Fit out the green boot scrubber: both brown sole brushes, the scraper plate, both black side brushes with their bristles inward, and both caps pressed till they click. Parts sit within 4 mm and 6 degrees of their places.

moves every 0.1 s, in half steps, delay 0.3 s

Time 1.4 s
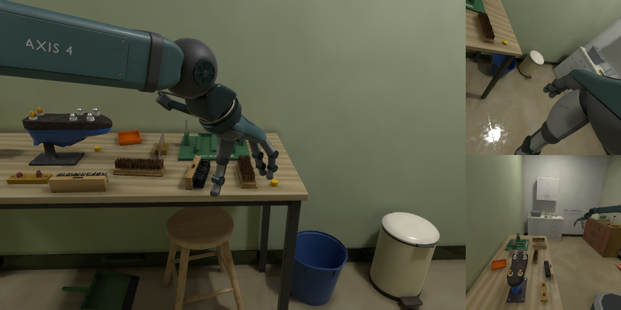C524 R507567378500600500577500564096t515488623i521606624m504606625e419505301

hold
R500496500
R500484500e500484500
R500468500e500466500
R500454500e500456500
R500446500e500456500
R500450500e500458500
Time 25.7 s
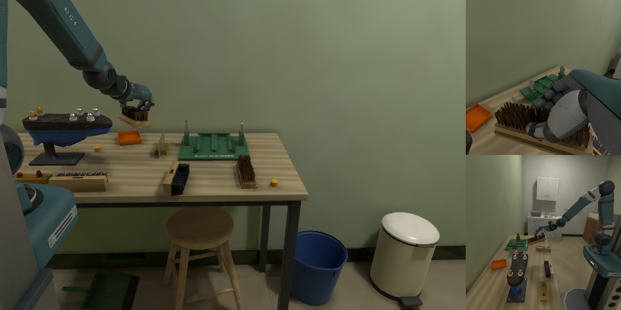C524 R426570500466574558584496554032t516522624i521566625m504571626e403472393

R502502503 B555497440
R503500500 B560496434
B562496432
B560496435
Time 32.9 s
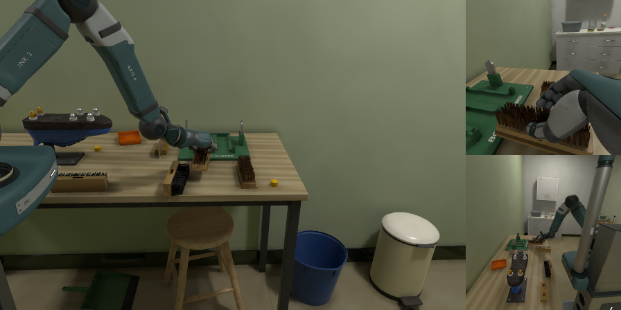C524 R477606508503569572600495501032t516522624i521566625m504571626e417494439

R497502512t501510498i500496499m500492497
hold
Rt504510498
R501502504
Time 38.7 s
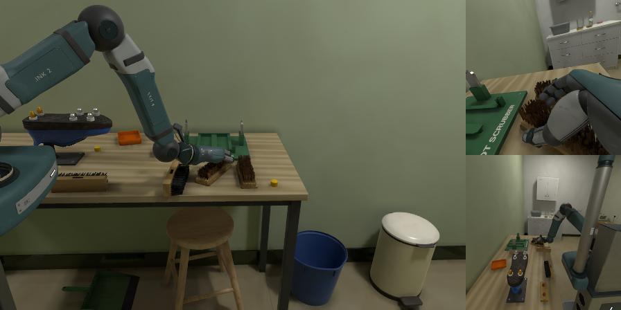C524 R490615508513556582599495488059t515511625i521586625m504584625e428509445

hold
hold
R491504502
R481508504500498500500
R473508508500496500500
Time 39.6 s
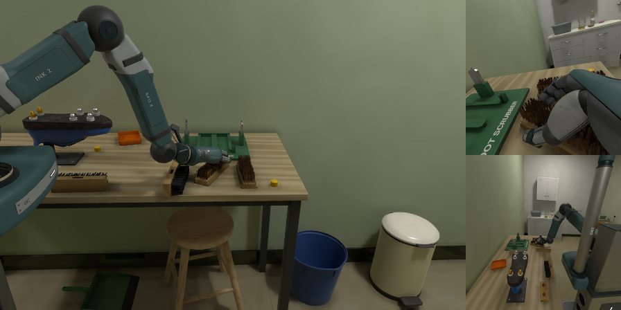C524 R487616509512556582599495489056t515511625i521583625m504583625e427509446

R496484501498498501500
R504482495490498500500i500499500
R503486490484496499500
R502488489483494500500
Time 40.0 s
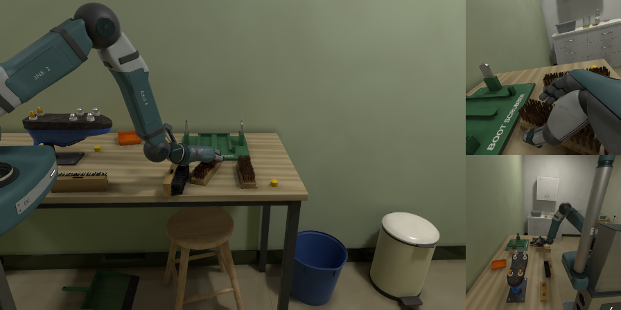C524 R481616510509556582600495492056t515511625i521583625m504583625e425508447

R502492489480494500500
R503492488480494500500
R503492488481494502500
R502494489481494502500
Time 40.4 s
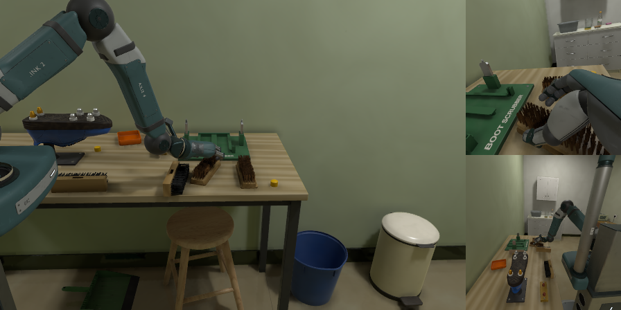C524 R482613509507564577600495495056t515511625i521582625m504583625e423503444

R502494489480492500500
R503494488480492500500
R503492488483492500500
R502494489484492502500
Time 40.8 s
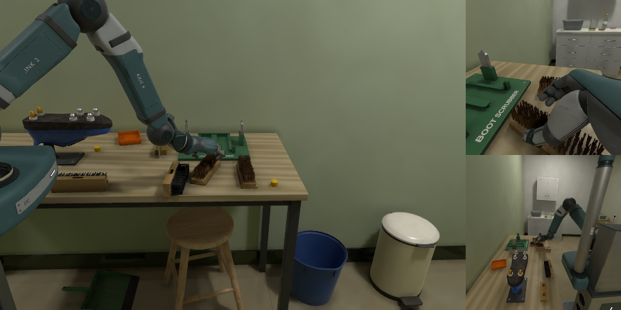C524 R482612506503574567600495501056t515511625i521582625m504583625e421499441

R500496490487494502500
R501496494493496500500
hold
hold
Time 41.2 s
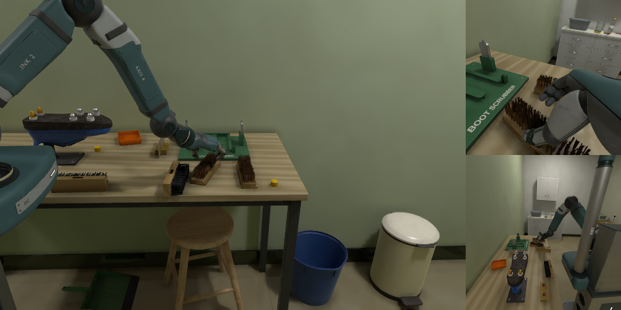C524 R482611503499582557600496507056t515511625i521582625m504583625e419496438

hold
hold
hold
R500502503
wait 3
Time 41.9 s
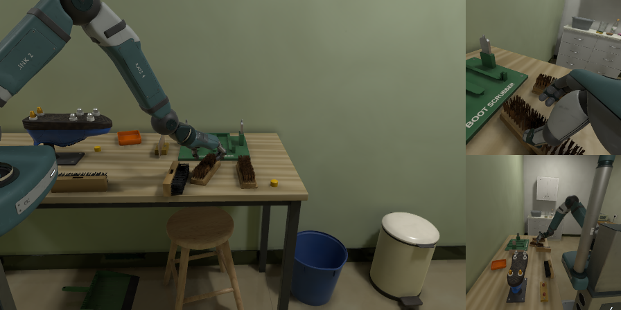C524 R482611502498584554600496509056t515511625i521582625m504583625e419495438

R499500498506504501500
R498500497511508502500
R496502495516510501500
R495504496517510500500
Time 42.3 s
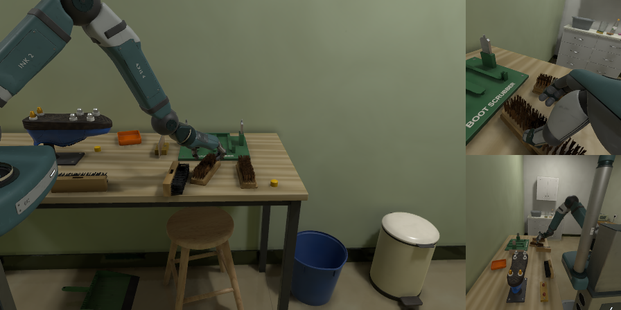C524 R482611502498584555600496509056t515511625i521582625m504583625e419495438

R495504496517510500500
R495506496516508501500
R496514498513506500500
R497522500510504500500
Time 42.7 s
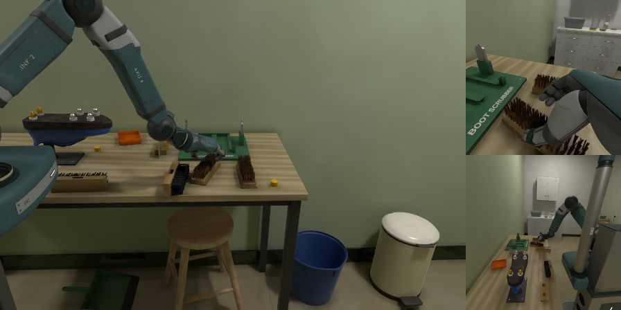C524 R482611502503576565600496501056t515511625i521582625m504583625e420496439

R499528498
R499528498
R502516499
hold
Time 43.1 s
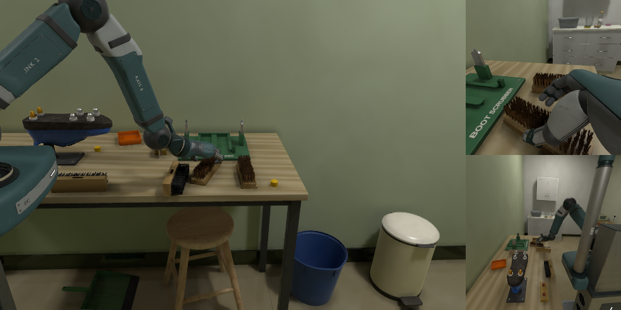C524 R481614502505571570600496497056t515511625i521582625m504583625e422499440

hold
Rt500504500i500495500m500495500
R500500500
Rt500504500i500495500m500495500
Rt500504500i500495500m500495500
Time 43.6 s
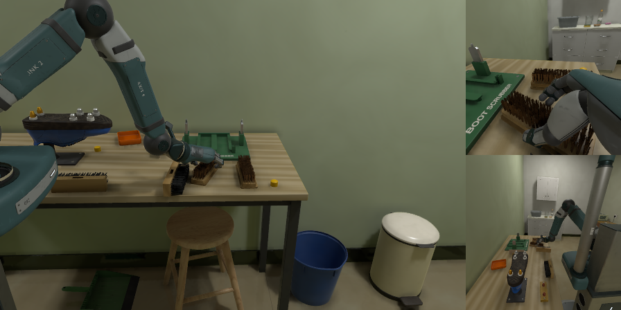C524 R481617502505571570600496497056t515511625i521582625m504583625e424502442

Rt500504500i500495500m500495500
Rt500504500i500495500m500495500
Rt500505500i500495500m500495500
Rt500500499i499500500m500495500
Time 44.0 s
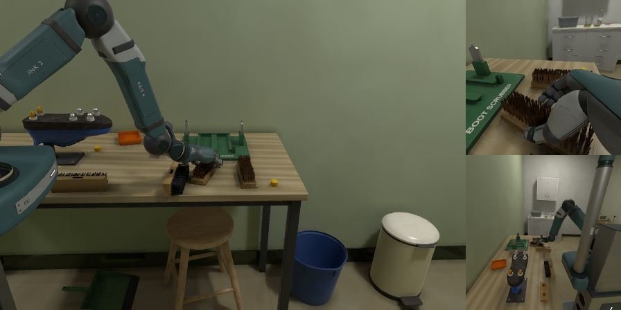C524 R481617502505571570600496497045t515515625i521576625m504576625e424502442

Ri500501500m500495500
Rt500501500i500498500m500499500
Rt500507499i500495499
Rt500508499
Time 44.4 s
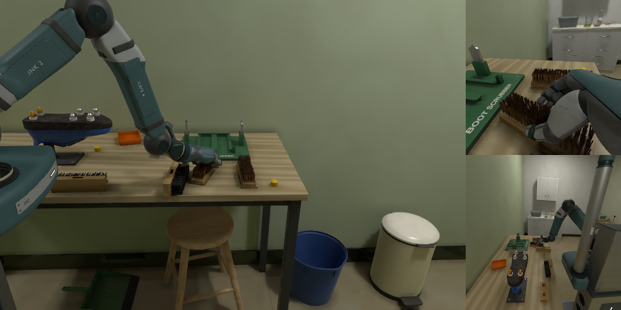C524 R481617502505571570600496497039t515518625i521573626m504570625e424502442

Rm500499499
Rm500498499
Rt501505500
hold
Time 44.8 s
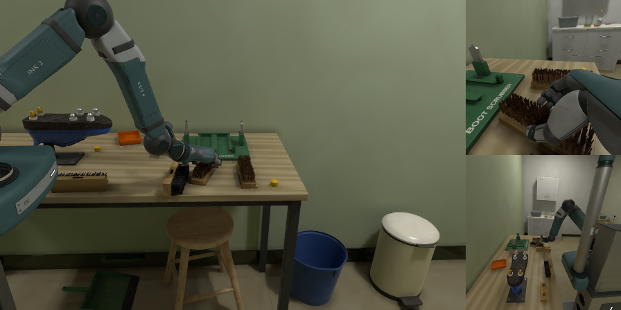C524 R481617502505571570600496497037t515518624i521572625m504570626e424502442

hold
R501498502493496500500
R501498502486492501500
R501496502477488500500
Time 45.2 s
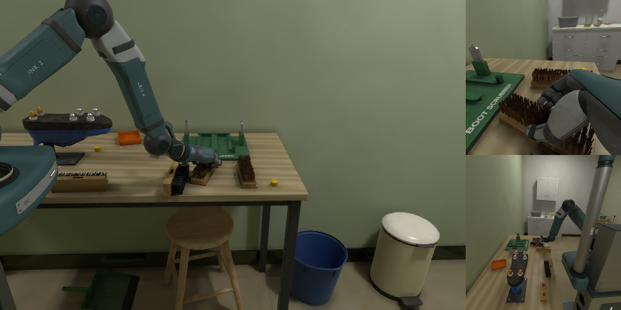C524 R481617502505571570600496497037t515518624i521572625m504570625e424502442

R501496504474484499500
R501496504473482498500
R501496504473480498500
R501498504475480496500
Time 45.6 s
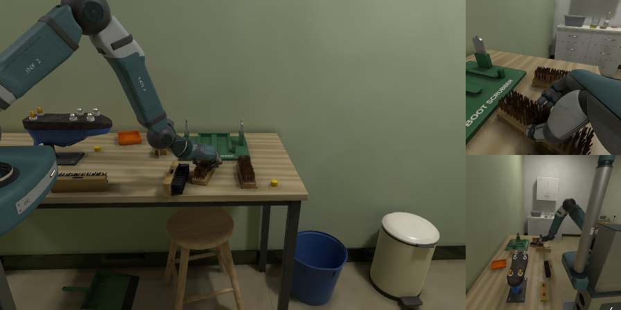C524 R481617502500579561600497504037t515518625i521572625m504570625e423500441

R501498504476480495500
R500498503480482497500
R500500503486488498500
hold
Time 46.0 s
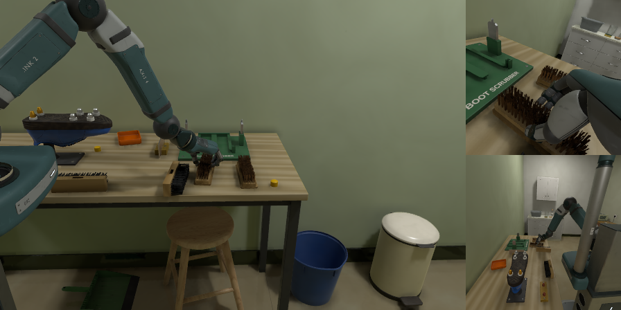C524 R481617502495589545598496519037t516518625i521572625m504569625e421498440

R500500500497498500500
hold
hold
R500486500t499508499i500496500
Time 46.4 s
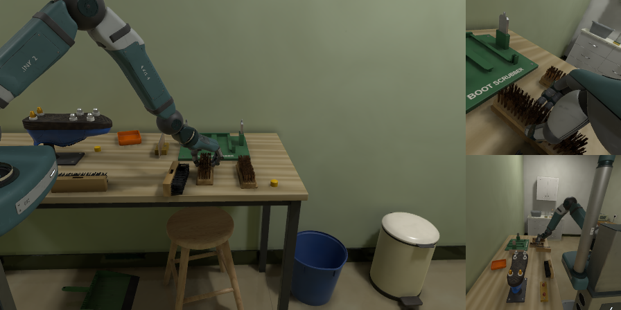C524 R481617502493593537596497526037t516518625i521572625m504569625e420498440

R500472503t499512498i500493499m500497499
R500460513502498499500t500512498
R499460526t501512498i500491498m500496499
R499476546503496500500
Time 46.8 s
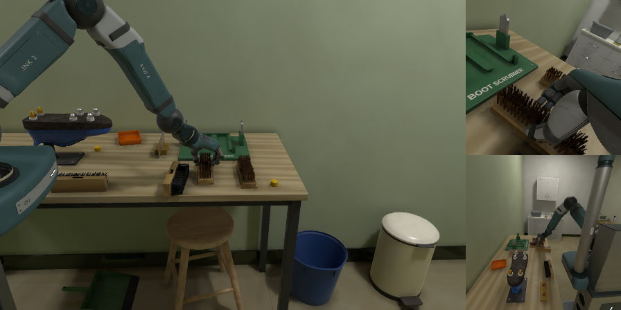C524 R481615502493593537596497527037t515519625i521572626m504569625e420497440

R496496561503494500500t502512498
R496504558503494500500
R498504541502496499500
R498500521502498499500
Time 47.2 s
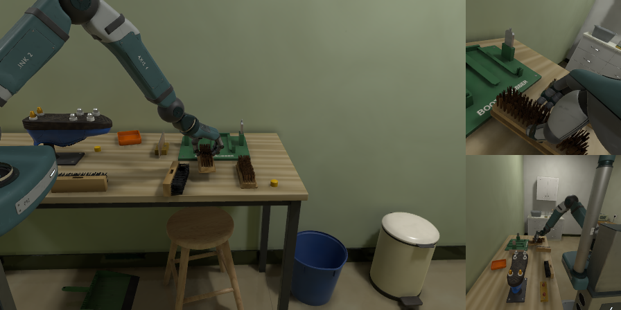C524 R481609509492592538596496529036t514519624i521571625m504569625e417495439

hold
hold
hold
R512492476502504499500
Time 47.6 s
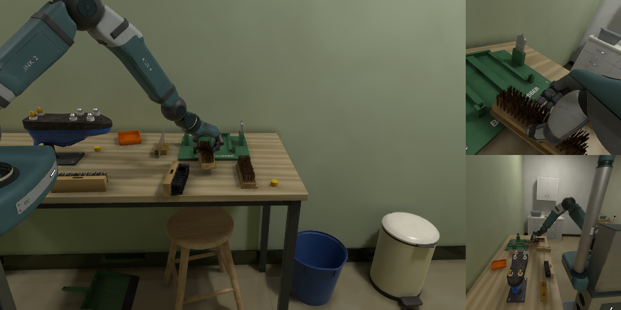C524 R481610517491592538595496532036t515519624i521571625m504569625e418498444

R527482452500510500500
R541472432500514500500
R547468419500516500500
R552466413500518500500
R553466410500518500500
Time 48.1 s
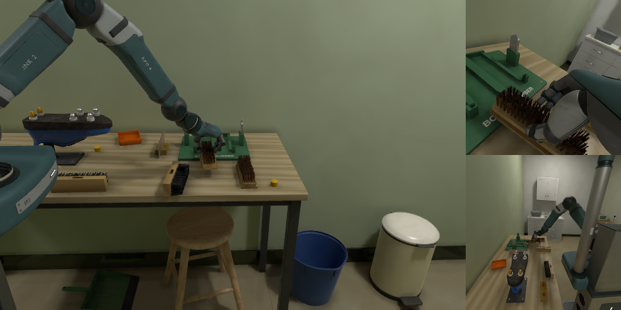C524 R484608511493592539596495527036t515519624i521571625m504569625e418495439

R551468409499518498500
R551470409499518498500
R556474408500520500500
R555482406498520501500
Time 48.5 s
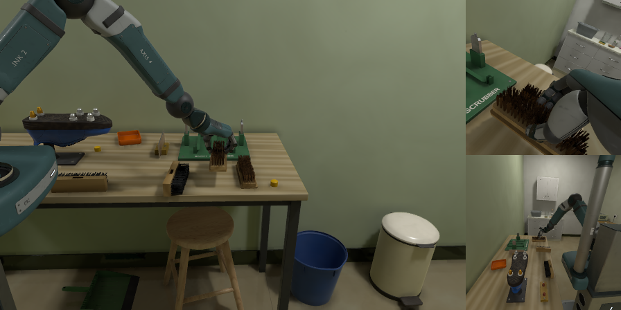C524 R494601495498592540599495516036t515519624i521571625m504569625e419491432

R556488405498520501500
R556492405499520498500t503512498
R556496405499520498500
R555498403499518498500
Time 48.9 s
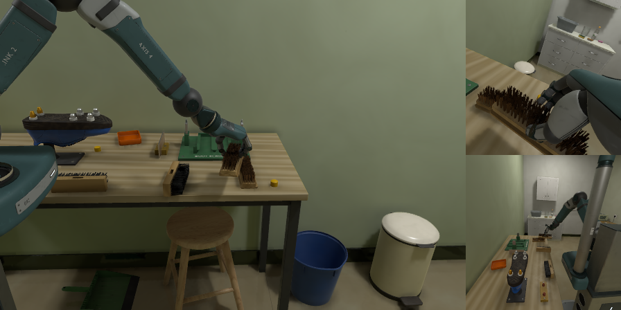C524 R505596476504592540600495502036t515519624i521571625m504569625e419488423

R555500403499518498500
R555500403500520500500
R555498403500520500500
R555500403500518500500
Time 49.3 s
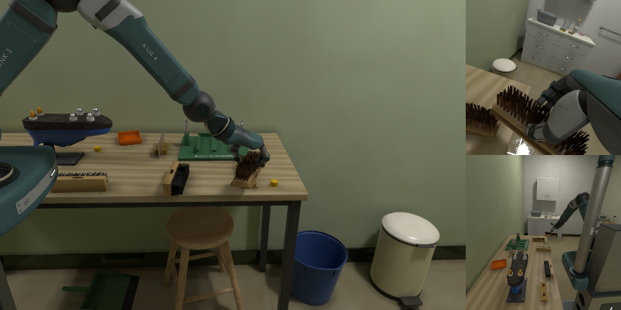C524 R518595454510592538599494486036t516519625i521571625m504569625e424489415

R555498406499516498500
R549500413499514498500
R539498428500512500500
R529498448500510500500
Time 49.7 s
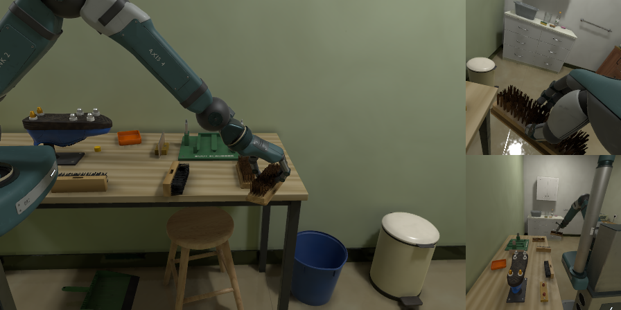C524 R529595437515592537596495474036t516519625i521571625m504569625e428491410

R516498471
hold
hold
hold
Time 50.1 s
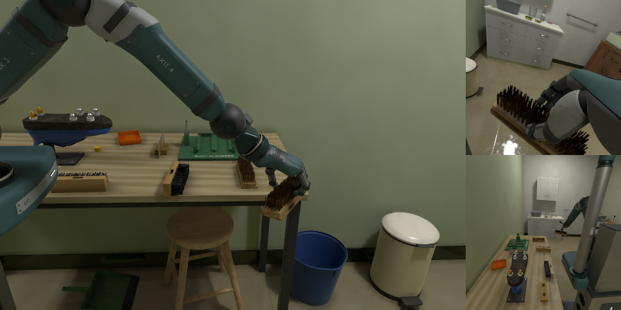C524 R537595423518592535594495465036t516519625i521571625m504569625e432494405

R500500500 B496500504
Rt500512498 B485500516
B470499533
R492494503 B456498547
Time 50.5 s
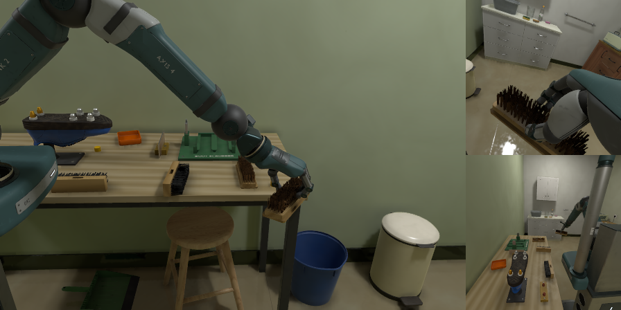C524 R538595421519592535593494465036t516519625i521571625m504569625e432494404

B446498556
B444497559
R499498498 B447497559
B455498549
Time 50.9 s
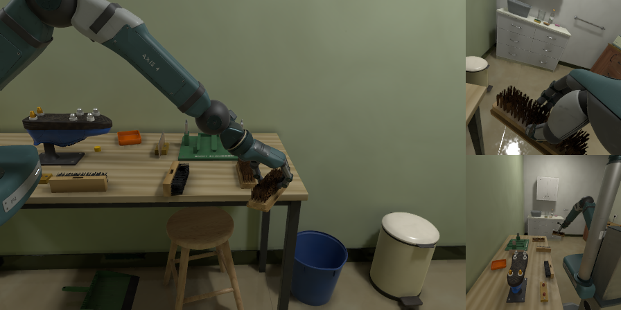C524 R524596436515592536596495473036t515519624i521571625m504569625e420494409

B468499533
B484500518
R504502499 B502500513
B520500524
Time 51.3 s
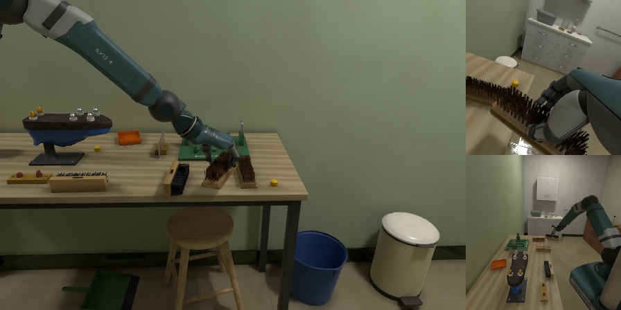C524 R493595459509592538599494490036t515519624i521571625m504569625e395494415

R504502502 B534501542
R502502506 B540502552
B535502545
B521501526
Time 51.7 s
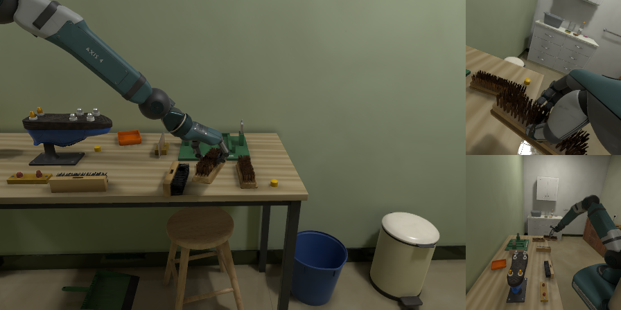C524 R488595466508592539600494494036t515519624i521571625m504569625e393494418

R498496494
hold
hold
hold
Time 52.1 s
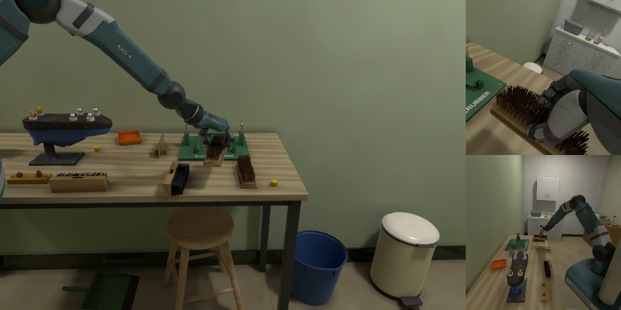C524 R491596494502592539600495507036t515519624i521571625m504569625e401494433

hold
hold
hold
R500502503t502512498i499492498
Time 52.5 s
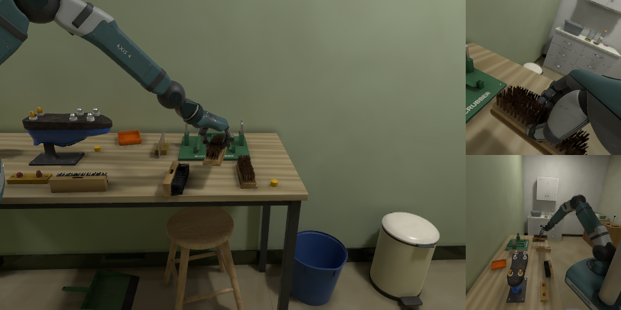C524 R490596493503592539600494507036t515519624i521571625m504569625e401494433

R492510519500496500500
R482522539500492500500
R475534559500488500500
R470540570500486500500
